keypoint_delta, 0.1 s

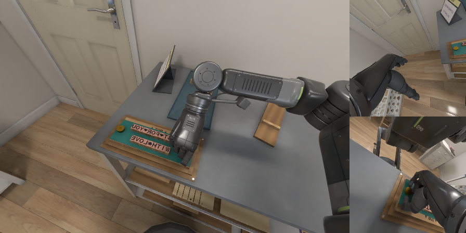R 60 382 194, 0 100 0, -39 0 -92, 18, tips 16 23 106, 17 70 108, 7 43 74, -10 40 66, -21 39 59. L -381 130 115, 0 100 0, 20 0 -98, 96, tips 15 12 123, 21 -106 124, 4 -106 125, -13 -107 122, -28 -104 102. Base. Head -12 35. Camera 406, 4 75 66, 100 -5 0

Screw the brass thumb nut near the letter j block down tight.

R500500498485500509513500494t500500500i500501500m500500500r500500500l500500500 L500500500500500500500500500 B500500500 E501499
